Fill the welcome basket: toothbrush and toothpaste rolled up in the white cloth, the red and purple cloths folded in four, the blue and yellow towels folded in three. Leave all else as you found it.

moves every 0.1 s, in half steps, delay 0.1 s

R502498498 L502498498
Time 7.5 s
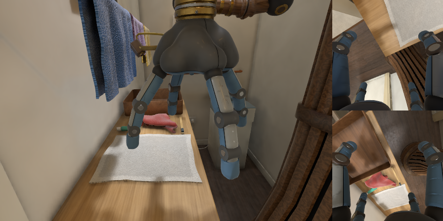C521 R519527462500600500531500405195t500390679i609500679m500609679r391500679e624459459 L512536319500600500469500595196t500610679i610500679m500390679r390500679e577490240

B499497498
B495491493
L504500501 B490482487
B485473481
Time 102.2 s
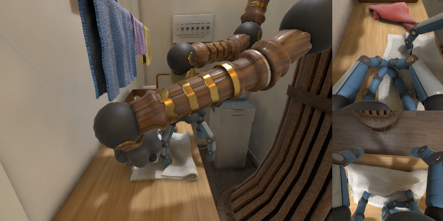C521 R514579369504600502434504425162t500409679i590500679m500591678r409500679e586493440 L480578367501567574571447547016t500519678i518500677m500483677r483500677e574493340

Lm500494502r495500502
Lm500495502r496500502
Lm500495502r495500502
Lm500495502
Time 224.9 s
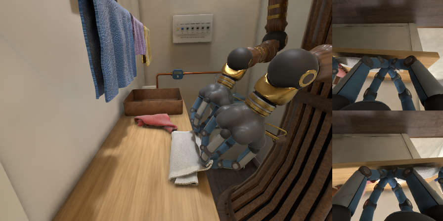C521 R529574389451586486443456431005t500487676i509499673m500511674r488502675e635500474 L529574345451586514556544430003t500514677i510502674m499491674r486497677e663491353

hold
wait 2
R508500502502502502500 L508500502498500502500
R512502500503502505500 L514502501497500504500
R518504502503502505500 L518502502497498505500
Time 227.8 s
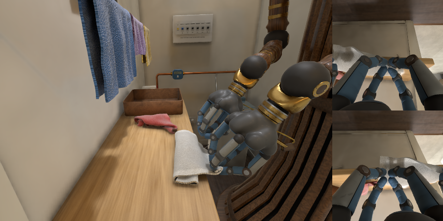C521 R535578389444582492444455430022t500478679i520500678m500520678r480500678e638499475 L535578344445583510554544429022t500522679i520500678m500481678r480499678e671486353

Rm500507501 Lm500492501
Ri505500500 L502500500r495500500
Lt500501500
hold
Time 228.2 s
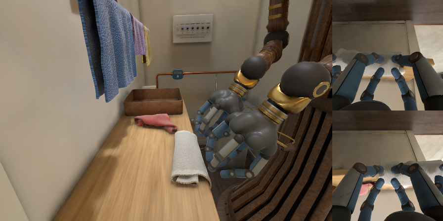C521 R535578389444582492444455430035t500473679i527500679m500527679r473500679e638499475 L535578345445583509554544429035t500528679i527500679m500473679r473500679e671486353

Rt500498500i502500500m500502500r498500500 Lt500502500i503500500m500497500r498500500
Ri503500500m500503500r497500500 Lr497500500
R502498502r498500500 L502498500
Lr499500500
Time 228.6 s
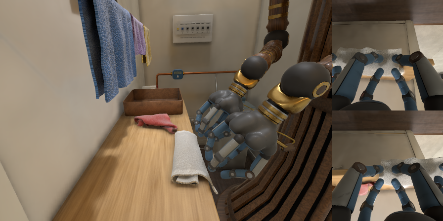C521 R535578389444582492444455430039t500471679i529500679m500529679r471500679e638499475 L535578344445583509554544429040t500529679i529500679m500470679r471500679e671486353

Rt500498500i502500500m500502500r498500500 Lt500502500i503500500m500498500r498500500
R502500500t500497500i503500500m500503500r497500500 Lt500503500m500497500r497500500
R504498501 L502498500m500498500
Lt500501500
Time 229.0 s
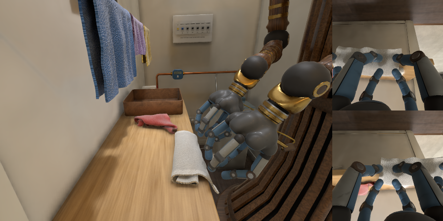C521 R536578389444582492444455430044t500468679i532500679m500532679r468500679e638499475 L535578344445583509554544429045t500532679i532500679m500468679r468500679e671486353

Rt500498500i502500500m500502500r498500500 Lt500502500i503500500m500498500r498500500
Rt500497500i503500500m500503500r497500500 L502498502t500502500m500497500r498500500
Rm500502500 Lt500502500r498500500
R502498500 L502498500
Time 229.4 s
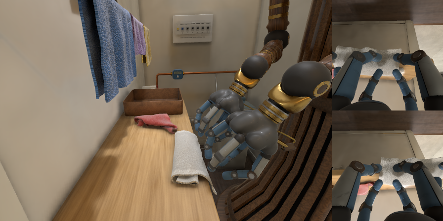C521 R536578389444582492444455430049t500465679i534500679m500534679r466500679e638499475 L535578345445583509554544429049t500534679i534500679m500466679r466500679e672486353

Rt500498500i502500500m500502500r498500500 Lt500502500i502500500m500498500r498500500
Rt500498500i502500500m500503500r497500500 Lt500503500i503500500m500497500r497500500
R502500500i502500500r498500500 L502498500
hold
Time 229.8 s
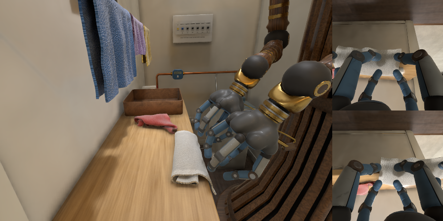C521 R536578389444582492444455430054t500463679i536500679m500537679r463500679e638499475 L536578344445583509554544429054t500537679i537500679m500463679r463500679e672486353

hold
hold
hold
R498490498501500496500t500497500i503500500m500502500r497500500 L501492496498498498500
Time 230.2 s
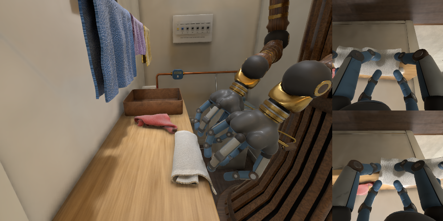C521 R536578389444583492444455430055t500463679i537500679m500537679r463500679e638499475 L536577344445583509555544429055t500537679i537500679m500463679r463500679e672486353

R497480495502500492500t500498500i502500500r498500500 L500486488497498493500t500501500i501500500m500499500r499500500
R496474491502502488500t500495500i505500500m500505500r495500500 L500480482498498491500
R495472487503502486500t500498500i502500500m500502500r498500500 L498476479498498489500
R491472484503500484500t500495500i505500500m500505500r495500500 L497474477498498487500
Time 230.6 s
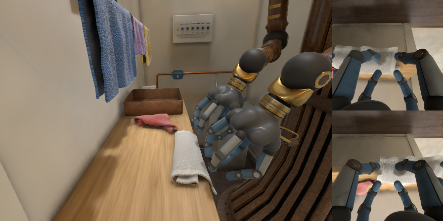C521 R535573387450587494440461430062t500459679i541500679m500541679r459500679e635500472 L536574341450586507558540429057t500538679i538500679m500462679r462500679e670487354

R491476486504502482500t500498500i502500500m500502500r498500500 L495474473498500487500t500501500r499500500
R487480483501502484500t500495500i506500500m500506500r494500500 L495474473498500489500
R487486481501500486500t500499500i502500500m500502500r498500500 L495476473496498489500
R488490479503500484500t500494500i506500500m500506500r494500500 L496478471496498489500
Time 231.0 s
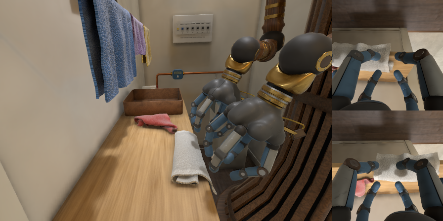C521 R532569383462593496435470430071t500455679i546500679m500545679r455500679e626501467 L534568333458591505563532429058t500539679i538500679m500462679r461500679e665490353

R484490476503502484500t500498500i501500500m500502500r498500500 L494476470498500491500
R479492473503502484500t500493500i506500500m500506500r494500500 L493476466498500489500
R476494469503500484500t500499500i502500500m500502500r498500500 L491476464496498489500i501500500m500499500
R476494469503500484500t500494500i507500500m500506500r494500500 L489478463496498489500
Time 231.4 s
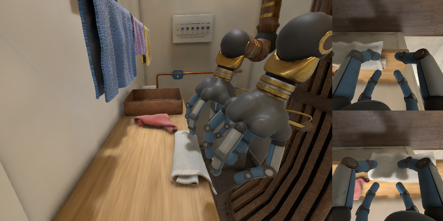C521 R528568377472596498432479430081t500449679i550500679m500550679r450500679e614501459 L533563326464593503565527429058t500539679i538500679m500461679r461500679e659493351

R475494471501502484500t500499500i502500500m500502500r498500500 L491478464498500489500
R477494473501502486500t500494500i507500500m500507500r493500500 L491478465498500491500
R478494475501500486500t500499500i501500500m500502500r498500500 L491480465497498493500
R480496478500500488500t500494500i506500500m500506500r494500500 L494482470497500493500
